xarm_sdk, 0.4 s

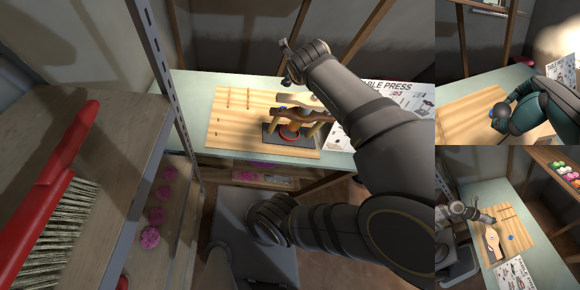R 488 -25 1070, 50 26 -83, 46 -89 0, 16, tips 13 19 104, 13 57 105, 6 38 53. Base. Camera 6 167 1393, 51 6 -86, 12 -99 0
arm.set_servo_cartesian([487.5, -25.0, 1070.2, -180.0, -34.0, 27.6])
arm.set_gripper_position(165)
arm.move_thumb(13.0, 19.0, 104.5)
arm.move_index(12.5, 56.9, 105.3)
arm.move_middle(5.7, 37.7, 53.1)
base.move(0.0, 0.0, 0.0)

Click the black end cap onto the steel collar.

arm.set_servo_cartesian([446.1, -112.3, 1095.0, -180.2, -34.0, 28.4])
arm.set_gripper_position(4)
arm.move_thumb(14.1, 30.6, 101.2)
arm.move_index(14.7, 46.8, 102.7)
arm.move_middle(5.7, 37.7, 53.2)
base.move(-0.1, 0.1, 0.0)
